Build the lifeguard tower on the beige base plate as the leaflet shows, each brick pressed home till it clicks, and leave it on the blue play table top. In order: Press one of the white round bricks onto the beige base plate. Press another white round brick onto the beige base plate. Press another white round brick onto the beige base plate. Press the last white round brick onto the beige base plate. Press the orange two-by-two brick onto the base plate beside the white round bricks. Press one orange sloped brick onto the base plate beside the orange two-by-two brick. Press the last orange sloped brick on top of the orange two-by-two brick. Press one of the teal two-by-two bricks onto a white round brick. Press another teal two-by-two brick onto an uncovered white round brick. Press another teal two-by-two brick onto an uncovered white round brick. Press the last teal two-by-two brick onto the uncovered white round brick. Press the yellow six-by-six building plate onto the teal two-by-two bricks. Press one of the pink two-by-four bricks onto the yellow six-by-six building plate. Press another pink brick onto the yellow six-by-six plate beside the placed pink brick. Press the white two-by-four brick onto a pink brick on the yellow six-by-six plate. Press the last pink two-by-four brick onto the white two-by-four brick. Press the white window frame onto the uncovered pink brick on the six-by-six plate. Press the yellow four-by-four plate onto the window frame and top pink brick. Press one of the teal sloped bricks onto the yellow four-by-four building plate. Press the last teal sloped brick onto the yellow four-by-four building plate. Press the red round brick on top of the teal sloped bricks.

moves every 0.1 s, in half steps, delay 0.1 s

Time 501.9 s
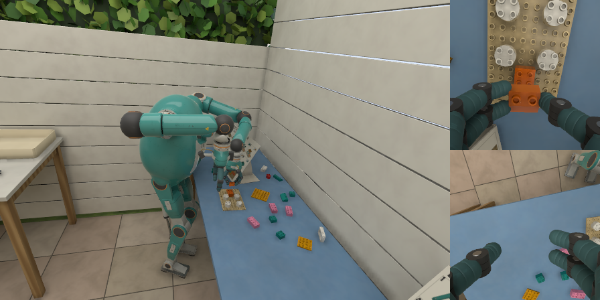C525 R501625442500600501492499600049t500466645i512533646m488533647e427572440 L525685533500600500402500481026t500521645i512478646m488478646e539610606

L500532500500502500500
L500512500
hold
hold
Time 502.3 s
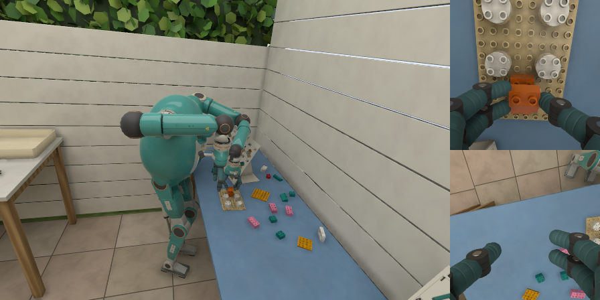C525 R501625442500600501492499600049t500466645i512533646m488533647e427572440 L525691533500600500401500484026t500521645i512478646m488478646e537614604

L504510502498502498500t500482493i500515495m500515495
L506522502496502496500t500480492i500516495m500516495
L504520502i500517495
L500512500
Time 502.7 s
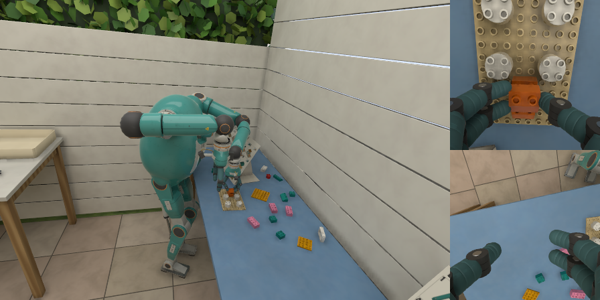C525 R501625442500600501492499600049t500466645i512533646m488533647e427572440 L525694533501600499401501485026t500521645i512478646m488478646e537615605

L500508498m500516495
L500508500
L500510502
L500516502
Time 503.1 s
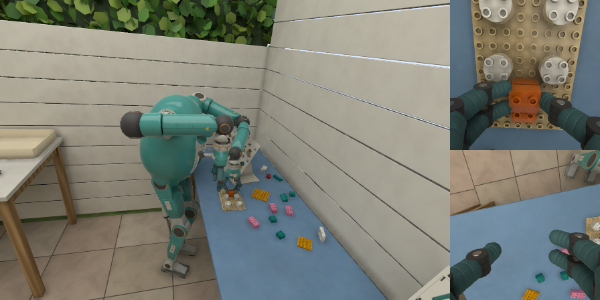C525 R501625442500600501492499600049t500466645i512533646m488533647e427572440 L525695533502600498401501485026t500521645i512479646m488479646e537616605

L500520504
L500522504
hold
hold
R522524501500512500500t500502500i500498500m500498500 L500508502500500500500
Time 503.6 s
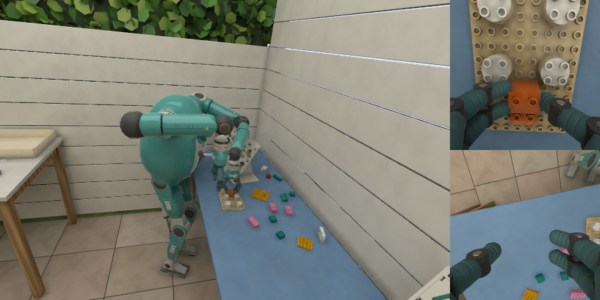C525 R501625442500600501492499600049t500466645i512533646m488533647e427572440 L525696533502600498401501485025t500521645i512478646m488479646e537617605

R546548505500524498500t500505499i500496499m500496499 L500500500t500485494i500512496m500512496
R564568506500534500500t500502500i500498500m500498500 L502500500t500495498i500504499m500504499
R572574506500538500500t500507499i500494499m500494499e569550488 Lt500501500i500499500m500499500
R576582508500540500500t500499501i500500501m500500501e575554492 L500500500t500502500i500498500m500498500
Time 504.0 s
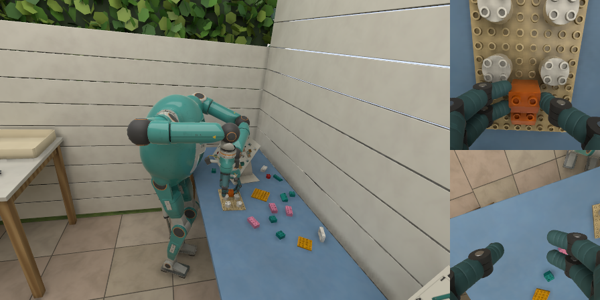C525 R509634443500600501507499600043t500470645i512530646m488530646e435579437 L525696533502600498401501485026t500522645i512478646m488478646e537617605

R576580510498542498500 Lt500502500i500497500m500497500
R574590510500542500500 Lt500503500i500496500m500496500
R576580508498542498500m500501500 L502492500t500507500i500493500m500493500
R572586508500542500500 L502464502500498500500m500495500
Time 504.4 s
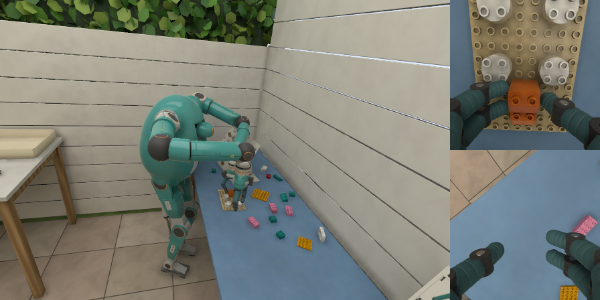C525 R526652444500600501537500593043t500469646i512530647m488530647e451591437 L525696533502600498401502485033t500525645i512475646m488475646e537617605

R572588508500542500500 L500432508500494500500
R570590508498540498500 L504412534500484500500i500499500
R566590508498540498500 L507408560500472502500t500504500i500497500m500497500
R558586507500538500500 L510408579500468502500
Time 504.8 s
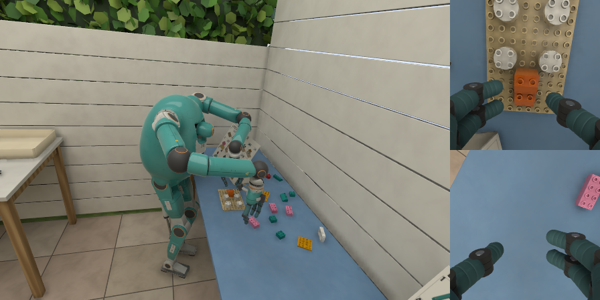C525 R541670446500600500564500577044t500469646i512530647m488530647e467604441 L526684536502600498402502479044t500531645i512469646m488470646e540610609

R552580507500534500500 L509412585502468502500
R542566504498524498500 L511416587502468502500
R532554502498512498500 L511418589502466502500
R518530501 L513420595502466502500
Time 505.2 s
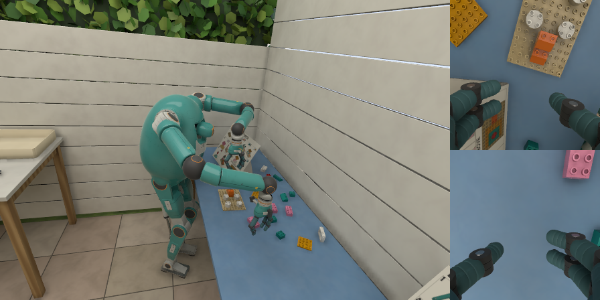C525 R552687447500600500580500559044t500469646i512530647m488530647e479615449 L528665553502600498410501457050t500534645i512467646m488468646e544598627

L515426597502468502500
R500500500 L516434601502468502500
R498500500500502500500 L516438603502466502500
L518444605502466502500
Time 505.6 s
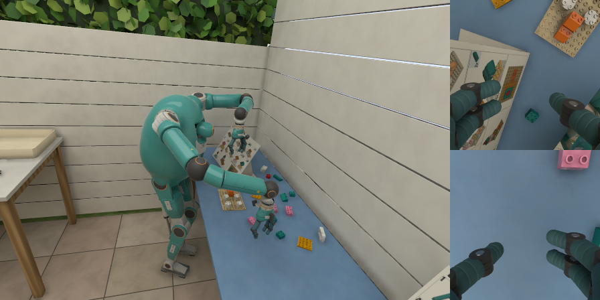C525 R554691447500600500581500558044t500469646i512530647m488530647e481617451 L531649574502600498423500436050t500534645i512467646m488467646e542588649

R500500500 L520446607502468502500
L522452609502468502500
L524456611502468500500e428466604
L524460613502468500500e418466600
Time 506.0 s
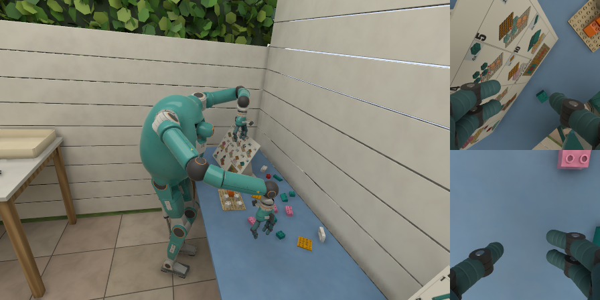C525 R554691447500600500582500557044t500469646i512530647m488530647e481617451 L535637597501600499441499420050t500534645i512467646m488467646e532581673

L524462613500468502500
L526470612500468502500
L530472614502468500500
L530478616502468500500
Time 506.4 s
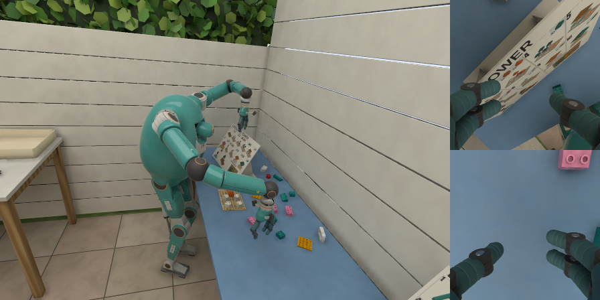C525 R554691447500600500582500558044t500469646i512530647m488530647e481617451 L540629622501600498462499408050t500534645i512467646m488467646e513575692

L530484616502468502500
L532488616502468502500
L532492614502468500500
L530496606502470500500
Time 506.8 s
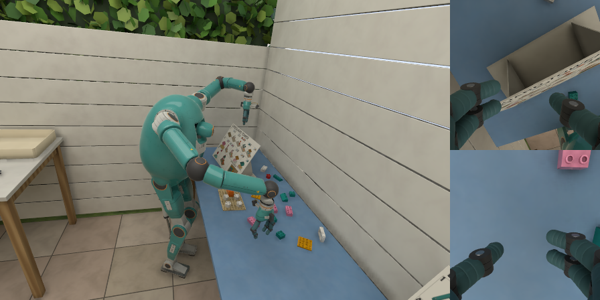C525 R554691447500600500582500558044t500469646i512530647m488530647e481617451 L547625647500600499484499401050t500534645i512467646m488467646e496573702

L529500594502474500500
L524502577502478500500
L519502557502484500500
L510502531
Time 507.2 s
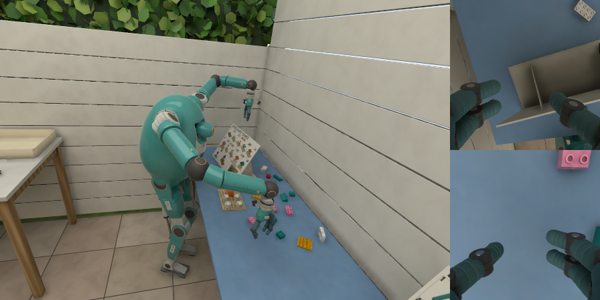C525 R554691447500600500582500558044t500469646i512530647m488530647e481617451 L552624667500600499504499400050t500534645i512467646m488467646e488572705

hold
L500500500500498498500
hold
L500500500500500500500
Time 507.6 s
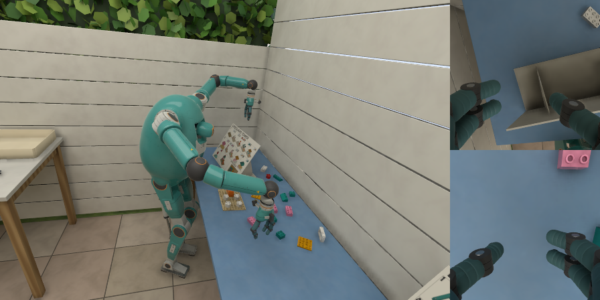C525 R554691447500600500582500558044t500469646i512530647m488530647e481617451 L554625671500600500508500400050t500534645i512467646m488467646e487571705

hold
hold
B500498505
B500496515
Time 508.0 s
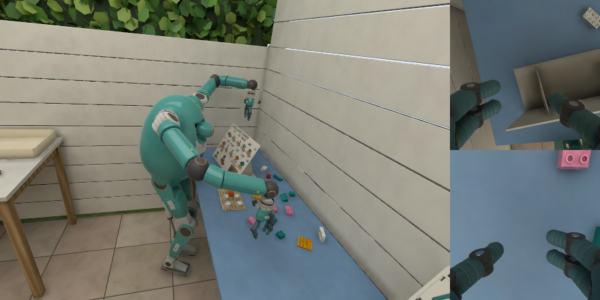C525 R554691447500600500582500558044t500469646i512530647m488530647e481617451 L554625671500600500508500400050t500534645i512467646m488467646e487571705

B500493526
B500490536
B501488545
B501486553
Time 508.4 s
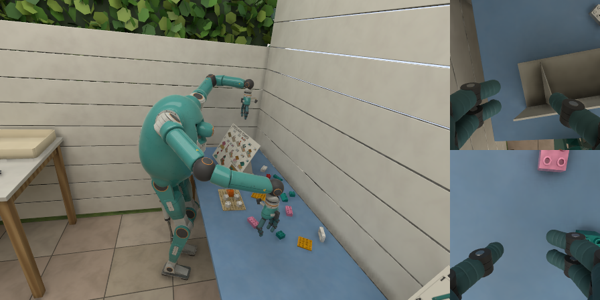C525 R562691453500600500578500563044t500469646i512530647m488530647e489617452 L546625676500600500515500401050t500534645i512467646m488467646e478571705

L500500500 B501483561
B501481568
B501480573
B502479576
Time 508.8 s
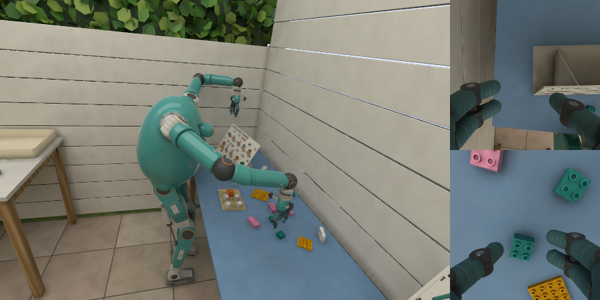C525 R581691469500600500565500576044t500469646i512530647m488530647e510617455 L526625686500600500532500405050t500534645i512467646m488467646e453571702

B502478580
B502478582
B502479581
B502479580
